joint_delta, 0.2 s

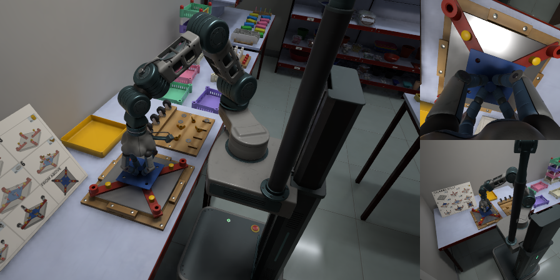R joints 56 -112 29 100 0 51 -8, 380 198 71, 0 0 -100, 44 90 0, 19, tips 0 -18 156, 19 0 156, 0 20 156, -18 0 157. Torso joints 594. Base. Camera 24 777 754, 17 -75 -63, -95 -29 9

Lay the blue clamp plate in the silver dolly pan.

R500501507503500490500485t500524485i461500471m500461471r538500471 B500500500
